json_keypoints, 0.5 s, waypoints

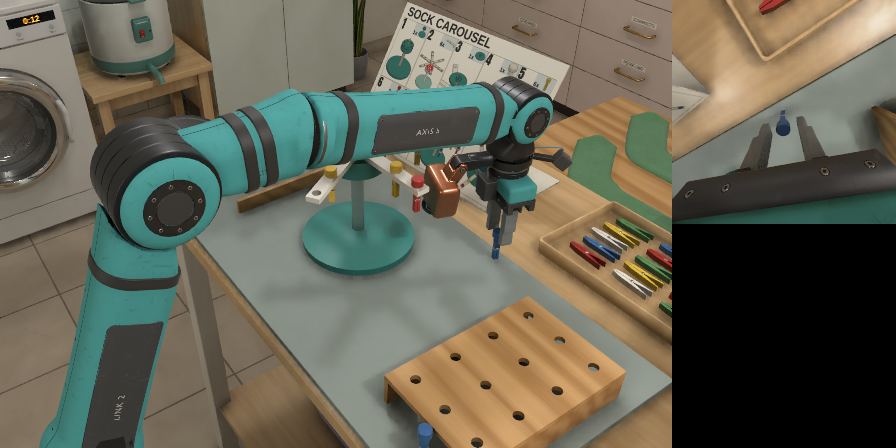R 795 203 75, 0 0 -100, 1 -100 0, 35. Camera 297 -625 807, 20 77 -61, 96 -27 -3
{"arm": {"points": [795.1, 203.1, 195.1, 794.9, 230.7, 75.1, 795.2, 175.3, 75.1]}}

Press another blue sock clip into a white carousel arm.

{"arm": {"points": [795.7, 203.1, 198.6, 795.6, 213.2, 78.6, 795.7, 192.8, 78.6]}}
